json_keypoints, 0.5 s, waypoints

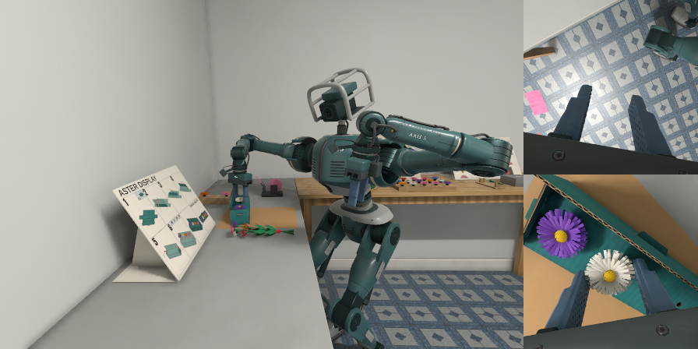R 400 -257 88, 1 -1 -100, 28 -96 1, 48. L 351 315 202, 2 -15 -99, -98 -21 1, 40. Base. Camera 950 745 416, -55 -82 -19, -83 56 -4
{"right": {"points": [398.7, -256.0, 207.9, 390.7, -224.5, 87.5, 409.9, -289.5, 88.3]}, "left": {"points": [348.4, 333.0, 321.1, 321.3, 308.7, 202.8, 380.4, 321.5, 202.1]}, "base": [0.0, 0.0, 0.000]}

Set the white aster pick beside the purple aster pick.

{"right": {"points": [398.9, -256.0, 190.7, 390.2, -222.0, 70.3, 410.9, -291.7, 71.1]}, "left": {"points": [348.8, 333.5, 321.1, 321.5, 309.2, 202.9, 380.6, 322.1, 202.1]}, "base": [0.0, 0.2, 0.000]}
